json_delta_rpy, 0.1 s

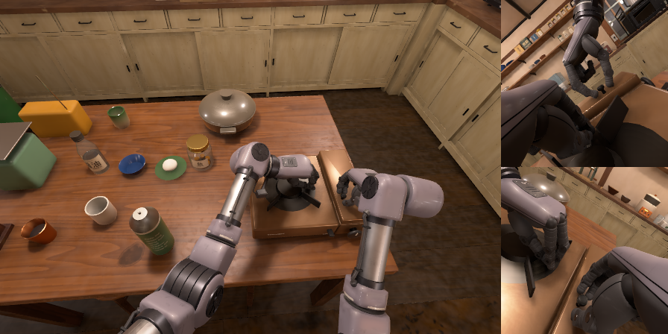R 645 -147 826, 2 15 -99, 95 30 6, 21, tips 16 30 123, 22 66 125, 5 66 125, -11 40 65, -27 38 59. L 674 -53 802, 17 -48 -86, -26 82 -51, 0, tips 15 -47 122, 21 -53 126, 5 -49 125, -11 -41 62, -27 -39 56. Base. Head 14 52. Camera 234 19 1406, 60 15 -78, 25 -97 0

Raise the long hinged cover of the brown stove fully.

{"right": {"grip": 0.28, "thumb": {"thumb_x": 0.0, "thumb_y": 1.6, "thumb_z": 0.4}}, "left": {"position": {"x": -0.5, "y": 0.0, "z": -0.8}, "little": {"little_x": 0.3, "little_y": 0.9, "little_z": 0.9}}}
